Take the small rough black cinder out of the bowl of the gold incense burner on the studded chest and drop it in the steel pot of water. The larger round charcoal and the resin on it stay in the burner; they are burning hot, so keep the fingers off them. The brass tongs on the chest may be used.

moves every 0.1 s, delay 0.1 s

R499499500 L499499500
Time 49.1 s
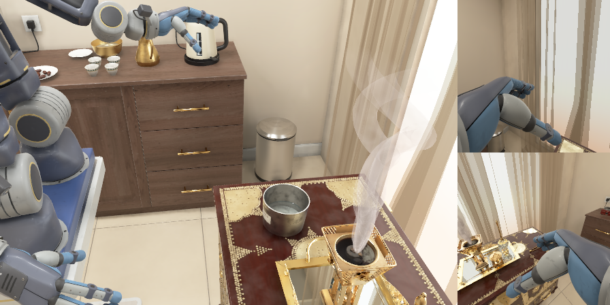C534 R455604334559562552568497426081t513490603i518589604m503590605r489590602e395523384 L485570478585550485463539416081t513510603i518411604m503411605r489410602e360526455

Rm500499500
Ri498500500m500484499r500491501
Ri496500500m500463488r500464495
Ri496500500m501452468r502446473
Ri497500500m502463463r502455456
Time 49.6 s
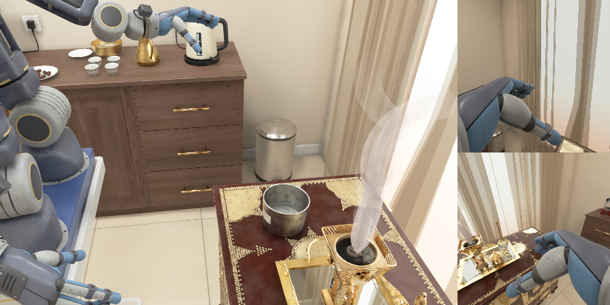C534 R455604334559562552568497426069t513490603i514589604m504554594r489556597e395523384 L485570478585550485463539416081t513510603i518411604m503411605r489410602e360526455

Rm502482471r502478459
Rm501495487r501496477
Rm500498494
Rt500501500i500499500m500500496r500500497
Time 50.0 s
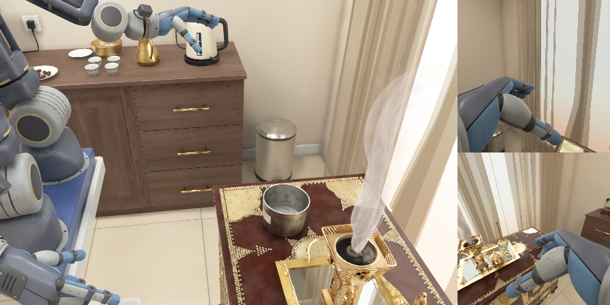C534 R455604334559562552568497426061t513489603i513589604m505536566r492534557e395523384 L485570478585550485463539416081t513510603i518411604m503411605r489410602e360526455

R502499500499500500500t500511501i500489501
R507499500498500500500t500512501i500487501
R516499500495499499500t500515501i500485501
R526500501492499499500t500513500i500487500
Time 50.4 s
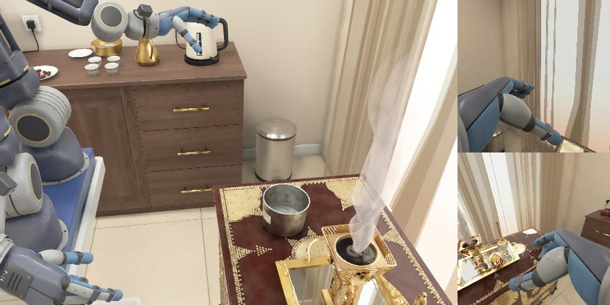C534 R459604334559563550568494427043t513501604i513576605m505537563r491534555e395523384 L485570478585550485463539416081t513510603i518411604m503411605r489410602e360526455

R537501505489499499500t500513500i500487500
R546503510486498498500t500513500i500489500
R550505515485498498500t500506500i500496500m500500499
R550508518484499498500t501514498i501487498m500500497r500500498
